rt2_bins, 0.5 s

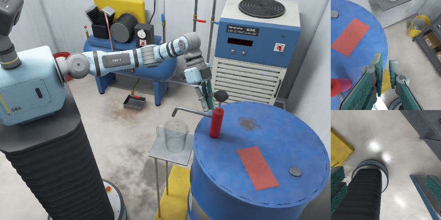R 552 -211 1126, 0 0 -100, 0 -100 0, 120. L 412 570 1294, 60 1 -80, 23 -96 16, 10. Camera 952 134 1943, -64 32 -70, 46 89 -1

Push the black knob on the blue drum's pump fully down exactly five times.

0 128 128 128 128 128 128 0 95 169 143 153 159 165 255
